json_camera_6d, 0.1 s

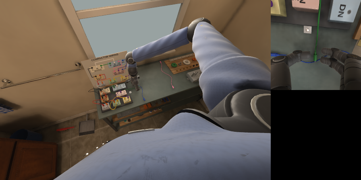R 2 -35 1012, 9 49 87, -37 -79 49, 28, tips 0 -26 159, 15 24 160, -15 24 160. Base. Head -19 58. Camera 1733, 0 -52 -85
{"arm": {"position": [0.002, -0.035, 1.012], "rotation": [-0.924, 0.366, -0.110, -0.371, -0.790, 0.488], "gripper": 0.028, "thumb": [0.000, -0.026, 0.159], "index": [0.015, 0.024, 0.160], "middle": [-0.015, 0.024, 0.160]}, "base": [0.000, 0.000, 0.000], "head": [-0.335, 1.017]}

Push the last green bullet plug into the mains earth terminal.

{"arm": {"position": [0.001, -0.031, 1.016], "rotation": [-0.917, 0.379, -0.119, -0.387, -0.784, 0.485], "gripper": 0.027, "thumb": [0.000, -0.026, 0.158], "index": [0.015, 0.024, 0.160], "middle": [-0.015, 0.024, 0.160]}, "base": [0.000, 0.000, 0.000], "head": [-0.335, 1.016]}
